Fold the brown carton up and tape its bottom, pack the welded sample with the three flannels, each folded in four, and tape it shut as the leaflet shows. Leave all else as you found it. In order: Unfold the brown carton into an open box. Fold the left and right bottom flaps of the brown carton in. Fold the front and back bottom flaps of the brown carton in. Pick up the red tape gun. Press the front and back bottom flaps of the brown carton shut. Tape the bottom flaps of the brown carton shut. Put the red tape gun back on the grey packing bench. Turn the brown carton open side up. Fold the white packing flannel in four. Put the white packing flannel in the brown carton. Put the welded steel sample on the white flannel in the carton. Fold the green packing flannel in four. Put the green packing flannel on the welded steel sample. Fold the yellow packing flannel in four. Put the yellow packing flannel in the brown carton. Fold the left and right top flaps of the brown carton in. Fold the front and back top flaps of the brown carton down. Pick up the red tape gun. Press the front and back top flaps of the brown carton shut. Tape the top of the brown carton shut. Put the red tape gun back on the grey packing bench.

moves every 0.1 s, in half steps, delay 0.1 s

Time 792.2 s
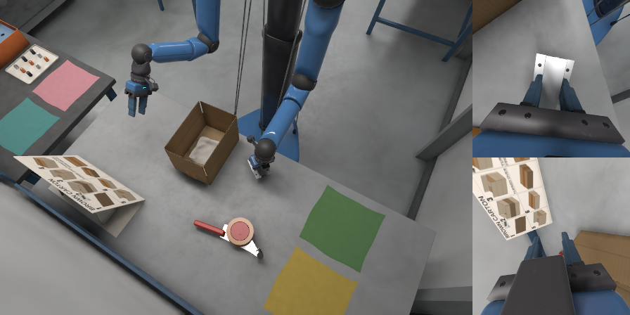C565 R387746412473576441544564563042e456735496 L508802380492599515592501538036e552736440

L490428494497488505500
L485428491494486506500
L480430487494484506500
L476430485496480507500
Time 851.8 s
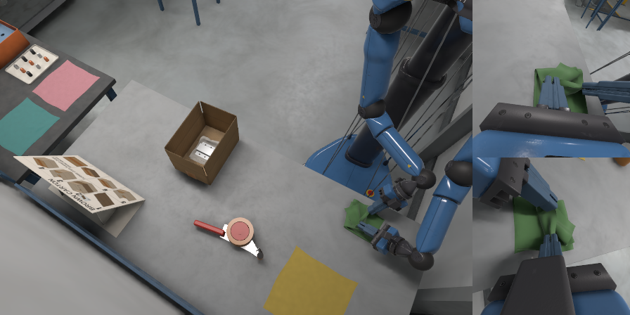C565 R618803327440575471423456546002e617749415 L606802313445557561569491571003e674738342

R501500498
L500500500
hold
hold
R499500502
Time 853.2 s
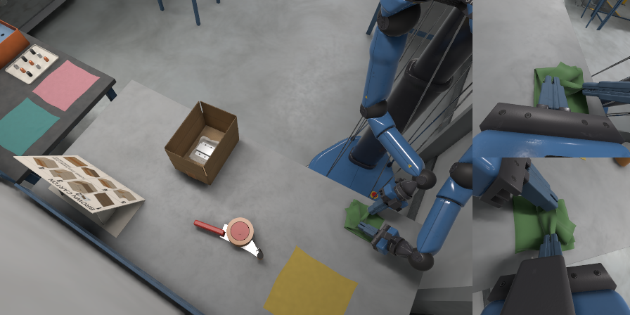C565 R618803327440574471423456546002e620751416 L606803313445557561570491571003e677738340

R476500516 L474498515 B500514500
R476500516 L476498516 B500514500
R478498512 L480500513 B500513500
R483500513 L483500513 B500511500
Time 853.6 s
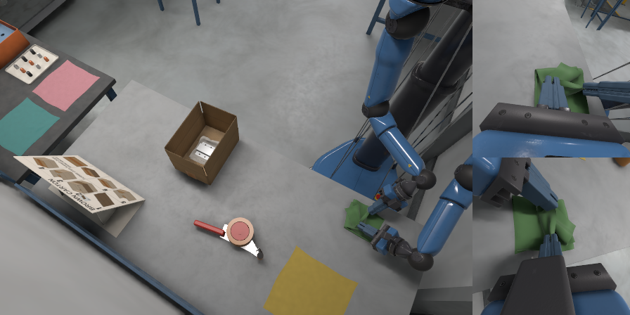C565 R618803327440574471423456546002e623752418 L605803313445557561570491571003e680737337

R485500509 L485498509 B501509500
R486500508 L487500506 B500507500
R490500505 L491500504 B500505500
hold
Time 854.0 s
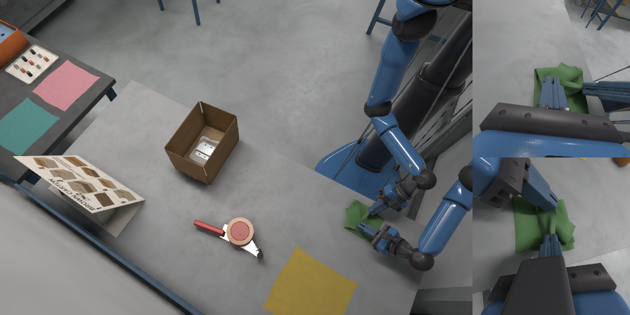C565 R618803327440574471423456546002e625753419 L606803313445557561570491571003e682737336

L499498502
hold
hold
hold
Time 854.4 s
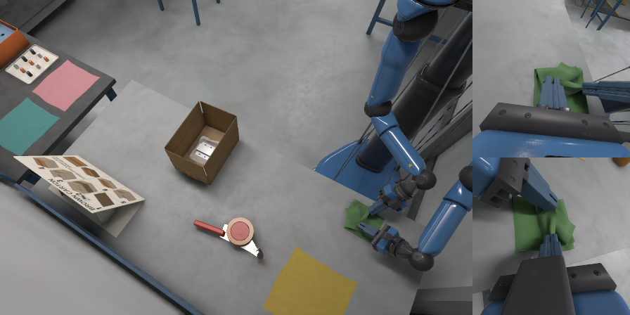C565 R618803327440574471423456546002e625753419 L606803313445557561570491571003e682737336

hold
R505500496502500501500 L505500496
R510502495502500504500 L509502494
R514502492503500507500 L511504490
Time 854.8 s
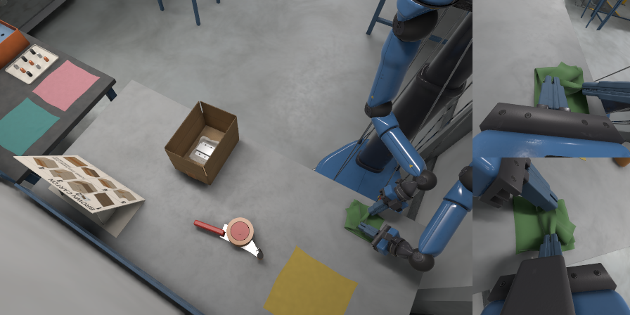C565 R619803326439574471424455546002e625753418 L606803313445557561570491571003e682737335

R516504489505500508500 L515504488
R520504487506500506500 L517504484
R519504488506500506500 L517504484
R515502491503498507500 L514504490
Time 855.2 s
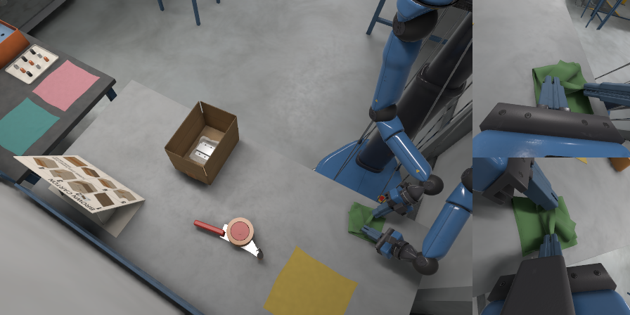C565 R622804324435572474426450545002e628752413 L609804310445557561570491571004e683736333

R511502493502498504500 L510504492
R507500497502500501500
hold
hold
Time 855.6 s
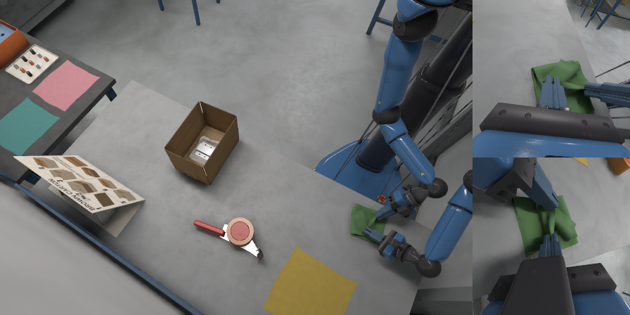C565 R624805322434570474427447543002e630751409 L611805308445557561570491571004e683735332

R496494502 L497494501
R492490505 L493490503498498499500
R487484506499500497500 L487486506498498496500
R481478507498498496500 L482480506498498496500
